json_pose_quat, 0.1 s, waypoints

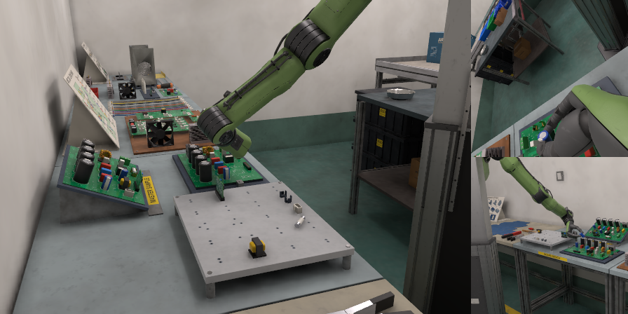R 144 -603 74, -57 -79 -22, -57 57 -59, 5, tips 18 33 124, 18 60 126, 6 45 62, -10 43 56. Base. Camera 1077 53 414, -78 -53 -33, -56 83 -2
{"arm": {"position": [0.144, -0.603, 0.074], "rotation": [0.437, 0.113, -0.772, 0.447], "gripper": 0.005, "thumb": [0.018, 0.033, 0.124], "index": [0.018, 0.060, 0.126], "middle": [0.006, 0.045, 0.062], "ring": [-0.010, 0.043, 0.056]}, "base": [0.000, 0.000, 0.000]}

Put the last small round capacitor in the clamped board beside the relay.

{"arm": {"position": [0.135, -0.606, 0.067], "rotation": [0.433, 0.211, -0.781, 0.398], "gripper": 0.000, "thumb": [0.019, 0.053, 0.117], "index": [0.019, 0.040, 0.118], "ring": [-0.010, 0.042, 0.056]}}
